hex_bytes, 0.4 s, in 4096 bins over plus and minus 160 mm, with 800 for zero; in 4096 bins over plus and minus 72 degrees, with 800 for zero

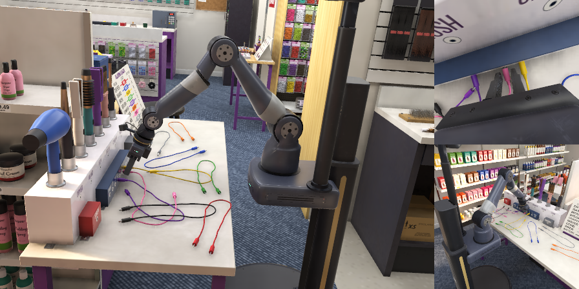R -286 622 1348, -39 92 -1, -1 0 100, 22. Base. Camera 661, 2 35 94, 100 -7 0

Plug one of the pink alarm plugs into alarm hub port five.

7FA8037EC8017BF800CCE7FB7FF800
